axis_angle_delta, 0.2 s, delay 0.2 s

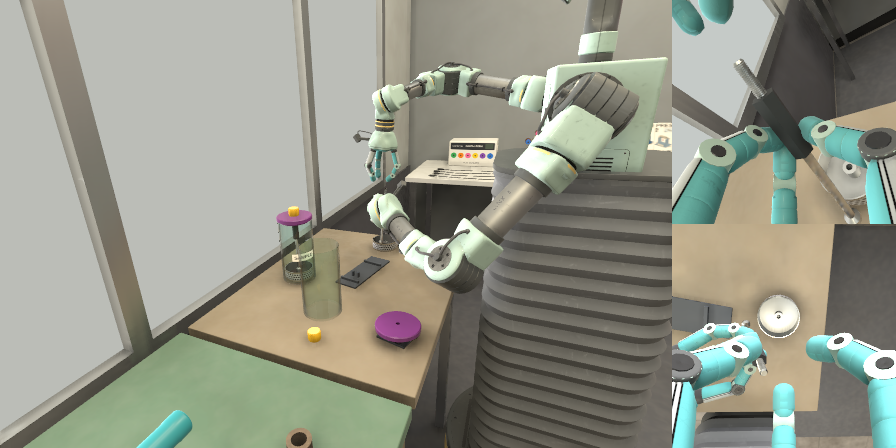R 553 -123 251, 11 -2 -99, -50 -87 -4, 39, tips 0 -27 147, 24 14 146, -24 14 146. L 534 -80 156, 36 -89 -26, -93 -33 -14, 10, tips 0 21 146, 4 -5 146, -9 -5 144. Base. Camera 164 1010 520, 42 -84 -34, -90 -43 -5

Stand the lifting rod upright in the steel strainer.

right position: 0.4 0.7 -0.3; rotation: 0.19 0.85 -0.49 6.9; gripper: 4.0; thumb: 0.0 0.0 0.0; index: 0.0 0.0 0.0; middle: 0.0 0.0 0.0
left position: 0.3 -2.8 -0.7; rotation: -0.99 0.16 -0.04 17.7; gripper: 0.0; thumb: 0.0 -1.7 -0.8; index: -0.6 1.4 -0.7; middle: 0.2 0.8 -0.3
base: 0.0 0.0 0.0
